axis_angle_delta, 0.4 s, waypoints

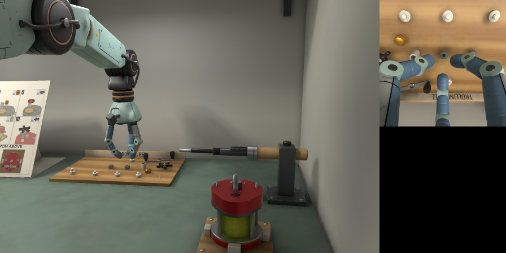R 649 204 60, 0 0 -100, 20 98 0, 26, tips 0 -21 147, 18 10 146, -18 10 147. Base. Camera -31 -373 309, 86 47 -20, 47 -88 -3

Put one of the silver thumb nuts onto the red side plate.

position: -0.2 0.2 -3.7; rotation: 0.08 -0.05 1.00 4.9; gripper: 2.6; thumb: 0.0 0.0 0.0; index: 0.0 0.0 0.0; middle: 0.0 0.0 0.0
